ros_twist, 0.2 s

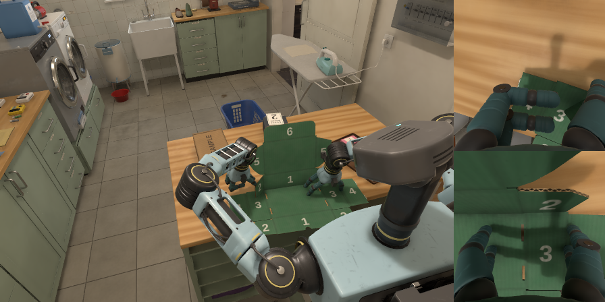R 489 -137 909, 25 -3 -97, -12 -99 0, 112, tips 19 -66 131, 19 66 131, -19 66 131, -19 -65 131. L 558 213 944, 15 19 -97, 18 -97 -17, 55, tips 19 92 115, 19 21 85, -19 21 85, -19 91 116. Base. Camera -218 365 1756, 78 -14 -62, -23 -97 -8

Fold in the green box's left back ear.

right_twist: {linear: {x: 0.000, y: 0.000, z: 0.000}, angular: {x: 0.00, y: 0.00, z: 0.00}}
right_gripper: {position: 0.112}
right_thumb: {thumb_x: 0.000, thumb_y: 0.000, thumb_z: 0.000}
right_index: {index_x: 0.000, index_y: 0.000, index_z: 0.000}
right_middle: {middle_x: 0.000, middle_y: 0.000, middle_z: 0.000}
right_ring: {ring_x: 0.000, ring_y: 0.000, ring_z: 0.000}
left_twist: {linear: {x: -0.113, y: -0.083, z: -0.020}, angular: {x: -0.15, y: -0.05, z: 0.28}}
left_gripper: {position: 0.055}
left_thumb: {thumb_x: 0.000, thumb_y: 0.000, thumb_z: 0.000}
left_index: {index_x: 0.000, index_y: 0.000, index_z: 0.000}
left_middle: {middle_x: 0.000, middle_y: 0.000, middle_z: 0.000}
left_ring: {ring_x: 0.000, ring_y: -0.007, ring_z: 0.009}
cmd_vel: {linear: {x: 0.000, y: 0.000}, angular: {z: 0.00}}
